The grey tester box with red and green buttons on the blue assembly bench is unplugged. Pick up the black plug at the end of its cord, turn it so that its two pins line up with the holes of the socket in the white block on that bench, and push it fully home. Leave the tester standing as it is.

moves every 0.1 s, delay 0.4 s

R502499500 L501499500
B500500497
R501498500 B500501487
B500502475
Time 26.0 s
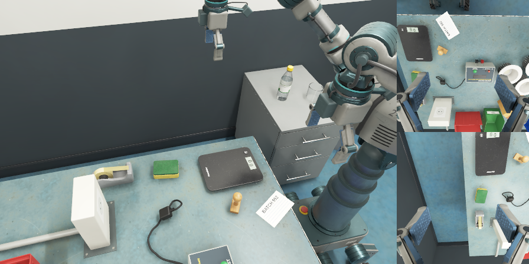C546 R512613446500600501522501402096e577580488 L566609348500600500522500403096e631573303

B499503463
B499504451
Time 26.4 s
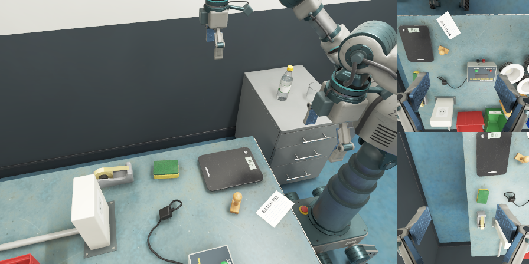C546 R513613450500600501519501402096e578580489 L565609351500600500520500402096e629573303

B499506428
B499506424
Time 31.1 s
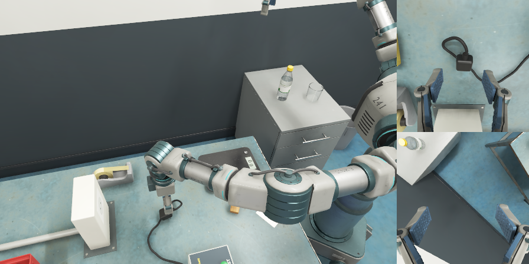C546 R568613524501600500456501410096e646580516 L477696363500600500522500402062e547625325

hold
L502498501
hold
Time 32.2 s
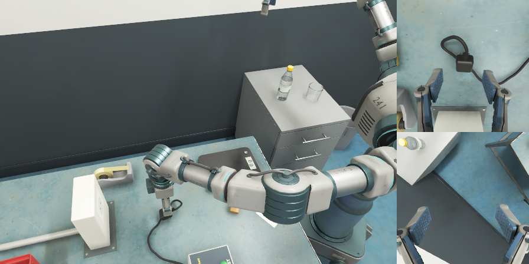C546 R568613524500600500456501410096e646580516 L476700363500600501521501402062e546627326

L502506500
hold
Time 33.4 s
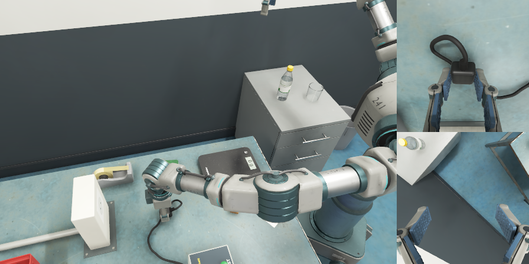C546 R568613524501600500456501410096e645580516 L474712362500600501519501402035e545633330

hold
hold
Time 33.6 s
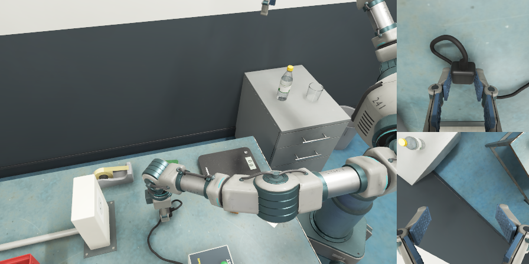C546 R568613524501600500456501410096e645580516 L474712362500600501519501402035e545633330

L502487500499503502500
L501477500499507503500
L500476500498516505500
L499482500496525508500e503488494
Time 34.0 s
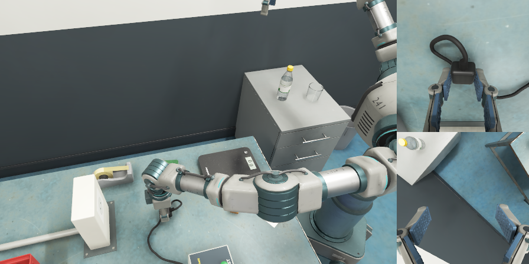C546 R568613524501600500456501410096e645580516 L474712362501600501519501402035e545633330

L497486500495529510500
L496486499494530510500
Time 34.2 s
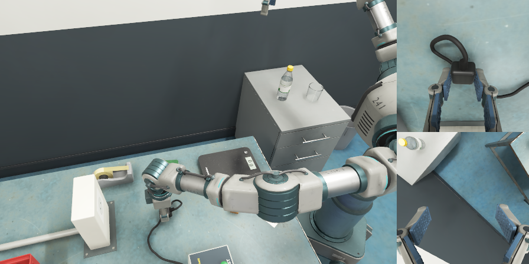C546 R568613524501600500456501410096e645580516 L474711362499600501517501401035e545632329

L495487499493531509500
L495488500491531509500
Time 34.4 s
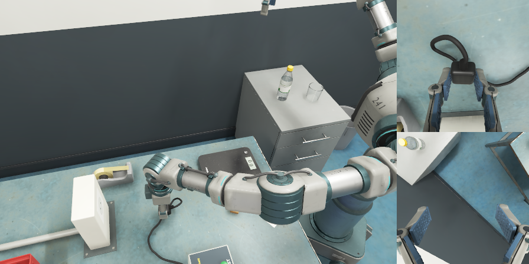C546 R568613524501600500456501410096e645580516 L473706362496600500506500400035e546630327

L495489500490530509500
L494489499489529509500
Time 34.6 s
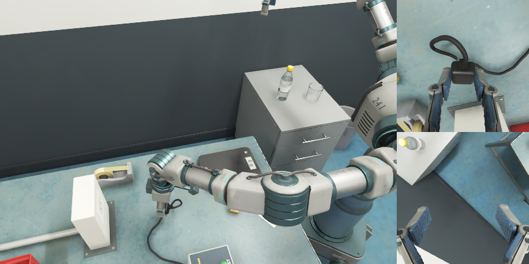C546 R568613524501600500456501410096e645580516 L472703362488599497485496401035e547627325

L493489499488529509500
L493489499487530508500
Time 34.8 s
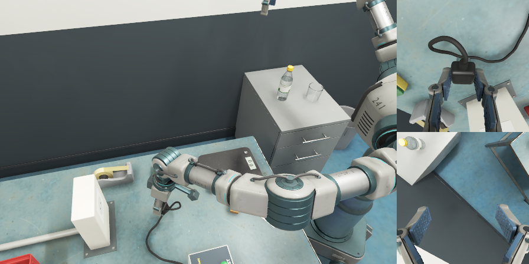C546 R568613524501600500456501410096e645580516 L471701361481598496463489408035e548626322

L493490499485529508500
L492491499484528508500e500503498
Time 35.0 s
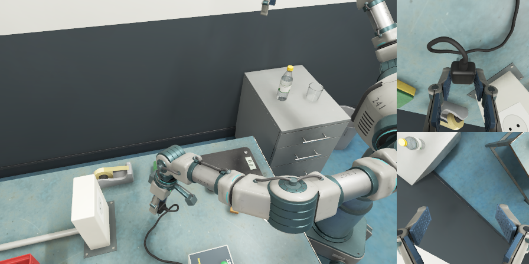C546 R568613524501600500456501410096e645580516 L470699361473596494444479420035e549625320

L491491499483527508500e499505498
L491491498482527507500
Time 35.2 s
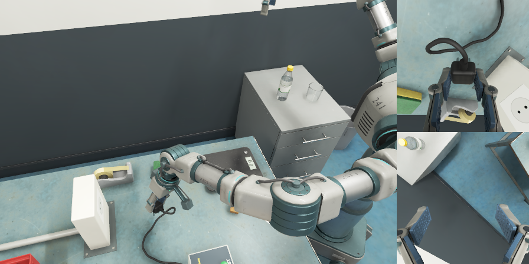C546 R568613524501600500456501410096e645580516 L468697361465593492430468436035e550624319

L491491499481527507500
L490492499480525507500
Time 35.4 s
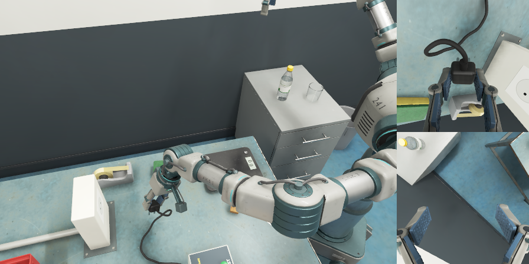C546 R568613524501600500456501410096e645580516 L466695361458590490420458457035e550624318

Re495502500 L489492499479524507500e498506503
L489493499478524506500
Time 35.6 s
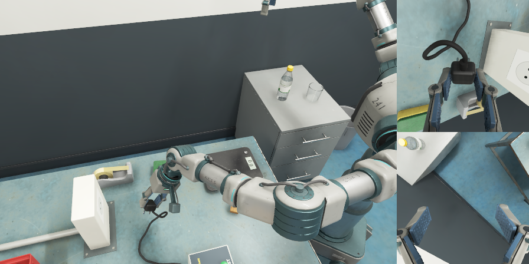C546 R568613524501600500456501410096e645581516 L464694360451586488416450480035e551625317

L489494498477524506500
L488493498476523507500e497506505
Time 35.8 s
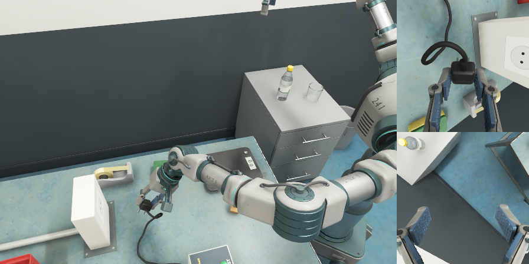C546 R568613524501600500456501410096e645581516 L461692360445582487417445505035e551624316

L487493499475521506500e497507506
L487495498474520506500e496509507
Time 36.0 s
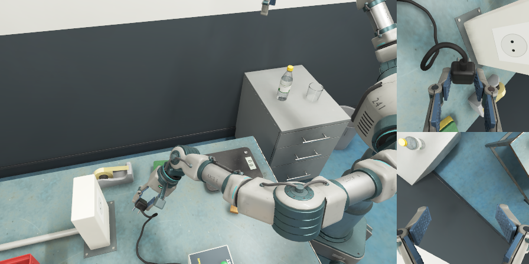C546 R568613524501600500456501410096e645581516 L459691360438577485423443528035e551625317

L486495498473520505500e496507508
L487496498474518505500e496507508
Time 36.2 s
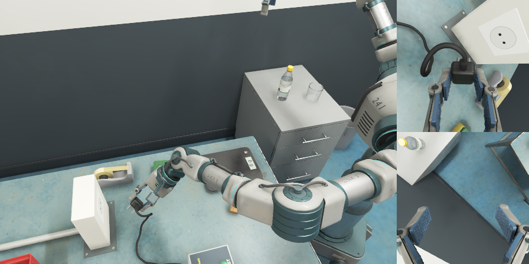C546 R568613524501600500456501410096e645581516 L456690359432572484432447551035e551626317

L488495499477515505500e496508508
L491496499480512504500e496507508
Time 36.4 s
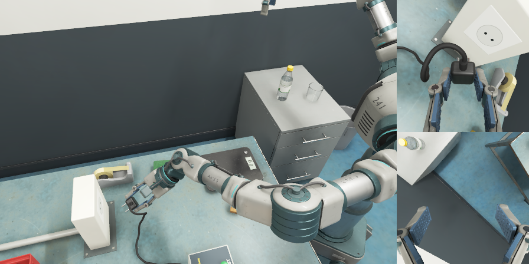C546 R568613524501600500456501410096e645580516 L453689359427566482443456570035e550627317

L493496499486509503500e497506506
L496498499490506502500e497505506
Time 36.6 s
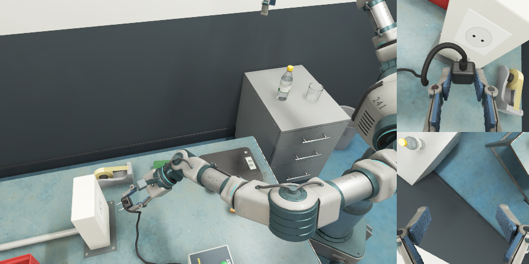C546 R568613524501600500456501410096e645580516 L450689358422559481457470585035e549628318

L499497499e498501505
hold
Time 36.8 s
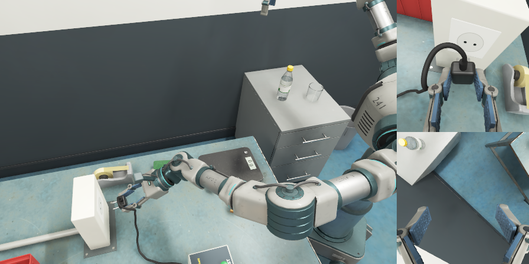C546 R568613524501600500456501410096e645580516 L447689358419555480465482592035e549630319

L502497500500500500500
hold
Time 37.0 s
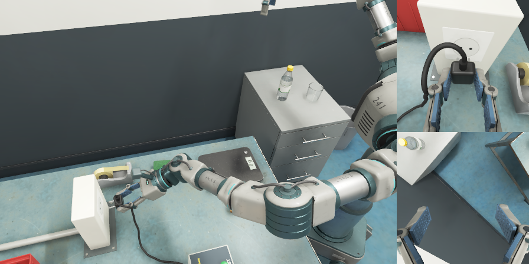C546 R568613524501600500456501410096e645580516 L445688358415549480474496597035e548631320

L501498500
L497499501499500500500
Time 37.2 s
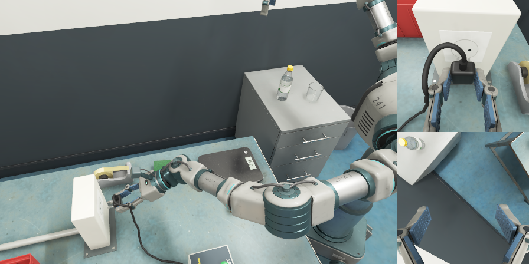C546 R568613524501600500456501410096e645580516 L444688358414548480477500597035e548631321

L493499501498499500500
L492499501
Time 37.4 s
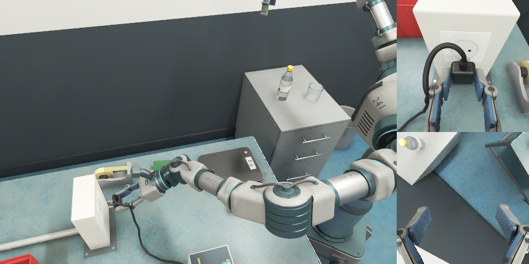C546 R568613524501600500456501410096e645580516 L444688358414548480477500597035e548631321

L493497500
L494497498
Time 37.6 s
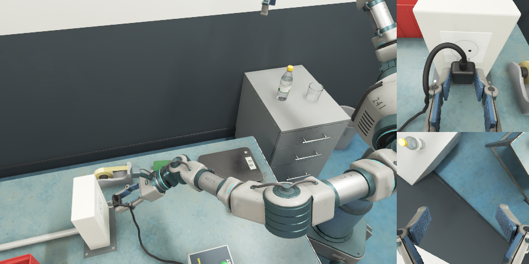C546 R568613524501600500456501410096e645580516 L444688357415548480477500597035e548631321

L495497498
L496497499
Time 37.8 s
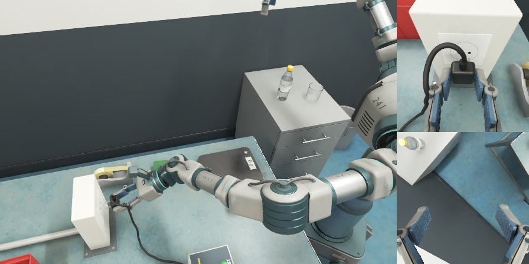C546 R568613524501600500456501410096e645580516 L442689358415548478476501597035e547631323

L496497499499500501500
hold
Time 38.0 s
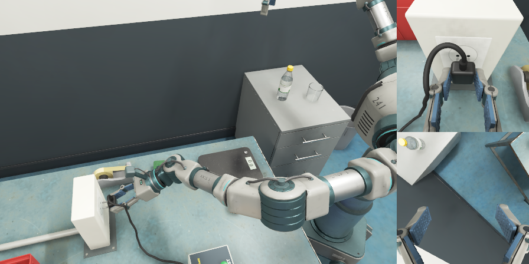C546 R568613524501600500456501410096e645580516 L440689357415548478476501597035e547632324

L499497500
hold
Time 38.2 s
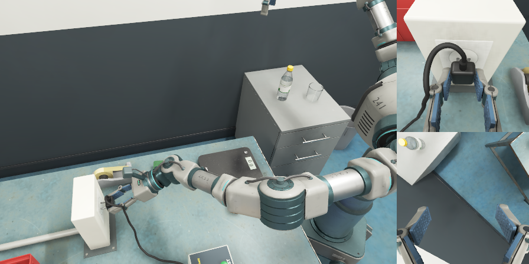C546 R568613524501600500456501410096e645580516 L438689357415548478476501597035e546632325

hold
L495497499
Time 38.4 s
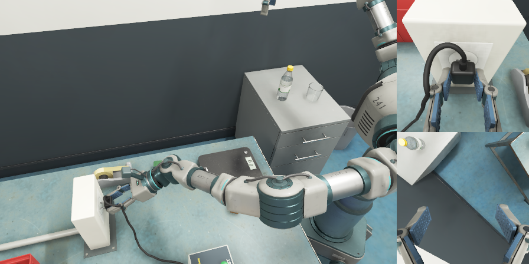C546 R568613524500600500456501410096e645580516 L438689357415547477475502597035e546632326

L492498498
L490498497
L490497497
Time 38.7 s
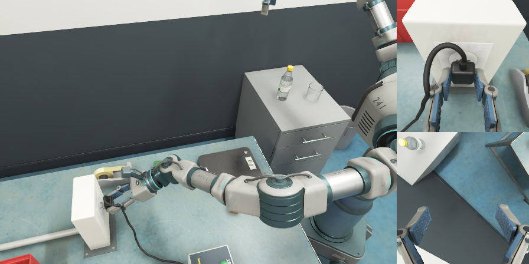C546 R569613524500600500456501410096e645580516 L438689357415547477475502597035e546632326

L488497497
L485498496
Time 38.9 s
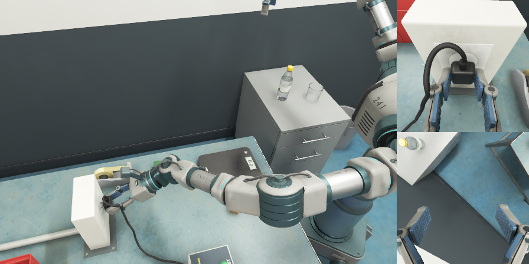C546 R569613524500600500456501410096e645580516 L437689357415547477475502597035e546632327

hold
hold
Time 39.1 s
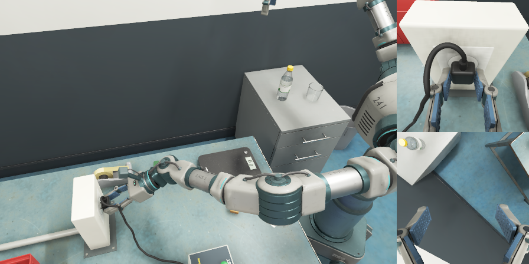C546 R569613524500600500456501410096e645580516 L436689356415547477475502597035e545633328

hold
L493498498500501501500
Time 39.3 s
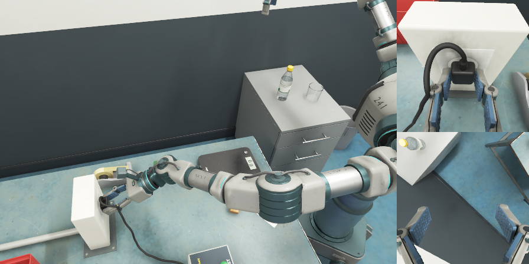C546 R569613524500600500456500410096e645581516 L434689356415548477475502597036e545633329

L497498499
L501498500499501500500
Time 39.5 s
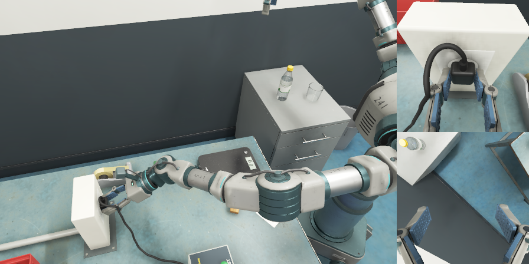C546 R570613524500600500456500410096e645581516 L434689356415548477475502597035e545634330

L504498500
L504498501
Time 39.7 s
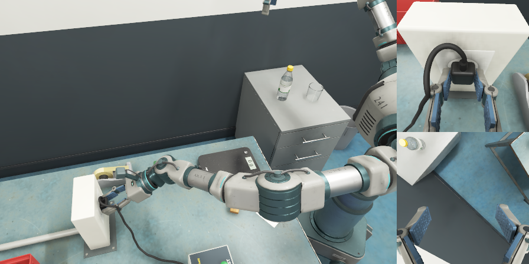C546 R569613524500600500456500410096e645581516 L434689356415548477475502597035e545634330

hold
hold
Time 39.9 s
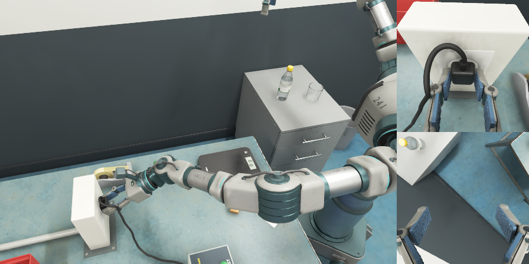C546 R568613524501600500456500410096e645581516 L434689356415548477475502597035e545633329

hold
L502498501
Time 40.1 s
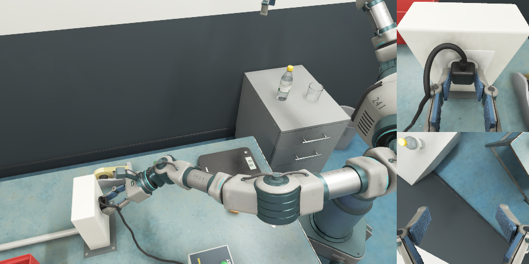C546 R568613524501600500456501410096e645581516 L434689356415548477475502597035e545633328

L501498500500500500513
L500498500
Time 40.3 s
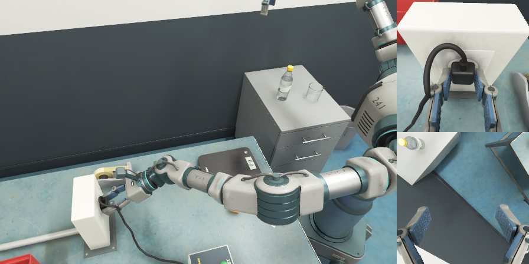C546 R568613524501600501456501410096e645580516 L434689356415548477475502597035e545633329

hold
hold
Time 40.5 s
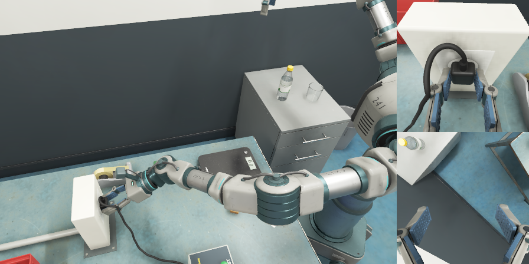C546 R568613524501600500456501410096e645580516 L434689356415548477475502597035e545633329

hold
L504498502
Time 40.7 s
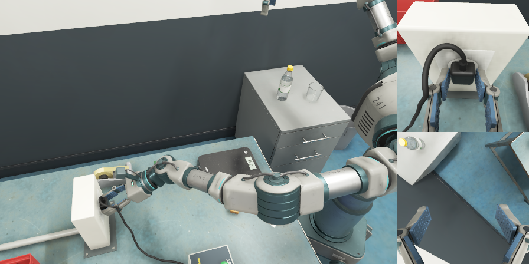C546 R568613524500600500456501410096e646580516 L434689356415548477475502597046e545633329

L507499505
L513500506
L519500507
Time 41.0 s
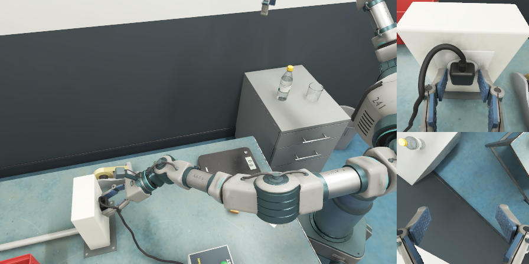C546 R568613524501600500456501410096e646580516 L434689356415548477475502597048e545633329

L524498514
L528494522e500494500
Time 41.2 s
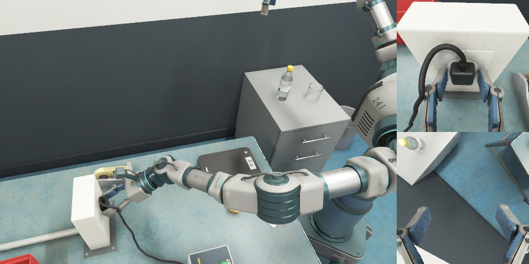C546 R568613524501600500456501410096e646580516 L434689356415548477475502597048e545633329

L531486524e501489499
L531479521e502487497
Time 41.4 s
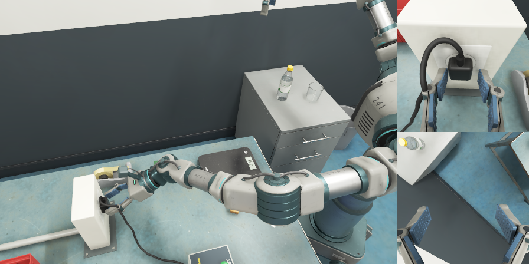C546 R568613524501600500456501410096e645580516 L437689358415548477475502597048e546633328

L527477515
L520480509
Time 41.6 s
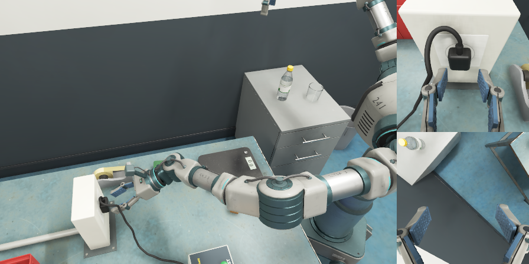C546 R568613524501600500456501410096e645580516 L441690360415548477475502597048e546632326

L511488504
hold
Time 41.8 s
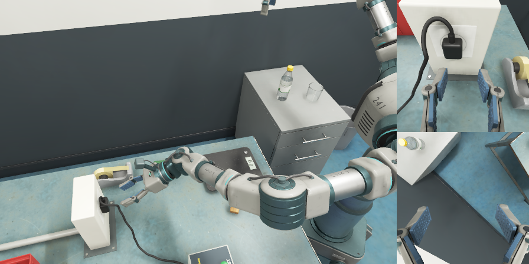C546 R568613524501600500456501410096e645580516 L448687365415548477475502597048e547630324

hold
hold
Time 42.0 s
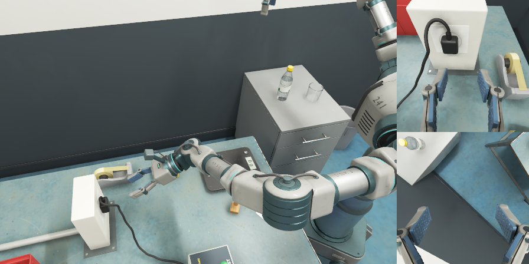C546 R568613524501600500456501410096e645580516 L453683369415548478475502597048e548627323

L502497500
hold
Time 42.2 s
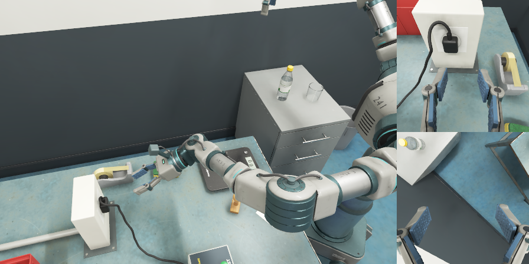C546 R569613524501600500456501410096e645580516 L456680370415548477475502597048e548626322

hold
hold
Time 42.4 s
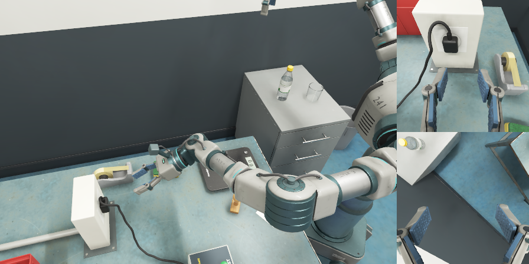C546 R568613524501600500456501410096e645580516 L456680370415548477475502597048e548626322

hold
hold
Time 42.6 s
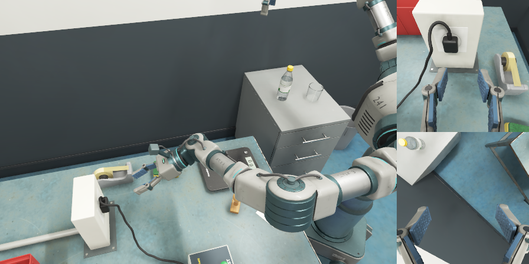C546 R568613524501600500456501410096e645580516 L456680370415548477475502597048e548626322

hold
hold
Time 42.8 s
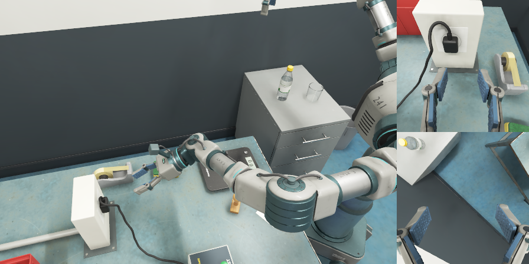C546 R568613524501600500456501410096e645580516 L456680370415548477475502597048e548626321

hold
hold
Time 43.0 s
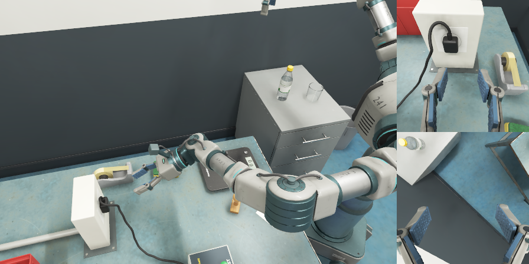C546 R568613524501600500456501410096e645580516 L456680370415548477475502597048e548626321

hold
hold
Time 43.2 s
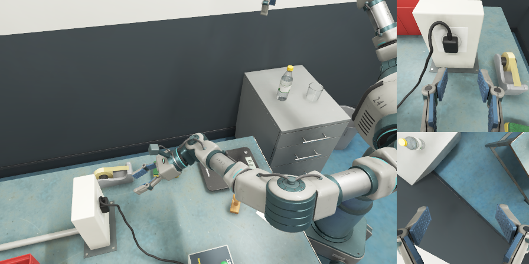C546 R568613524501600500456501410096e645580516 L456680370415548477475502597048e548626321

hold
hold
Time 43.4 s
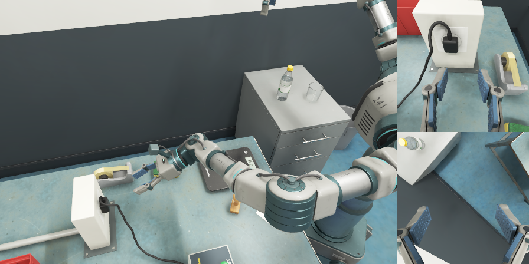C546 R568613524501600500456501410096e645580516 L456680370415548477475502597048e548626321

done
